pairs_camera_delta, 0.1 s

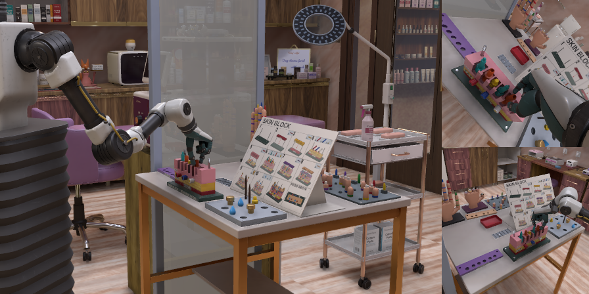R -85 50 2169, 0 98 19, 66 -14 73, 11, tips 15 28 125, 15 66 126, 7 43 67, -10 41 60, -22 40 54. Base. Camera 588, 0 -98 -19

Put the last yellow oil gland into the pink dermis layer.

position x=+0 y=-6 z=-1 rotation rx=+0.0 ry=+0.0 rz=+0.1 grip=+1 thumb thumb_x=+0 thumb_y=+0 thumb_z=+0 index index_x=+0 index_y=+1 index_z=+0 middle middle_x=+0 middle_y=+1 middle_z=+5 ring ring_x=+0 ring_y=-1 ring_z=+1 little little_x=+0 little_y=+0 little_z=+2 | base forward=+0 left=+0 turn_left=+0.0
